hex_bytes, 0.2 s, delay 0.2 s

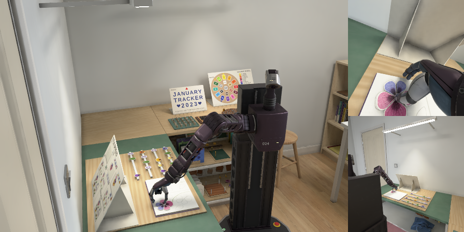R -99 974 1267, -5 97 -25, -99 -2 13, 44, tips 12 10 105, 20 67 106, 5 67 105, -9 34 54, -18 33 48. Base. Camera 1819, -1 39 92, 100 3 0

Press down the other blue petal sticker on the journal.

81979780887D809821784800800800800800800800800800800800800800800800800800800
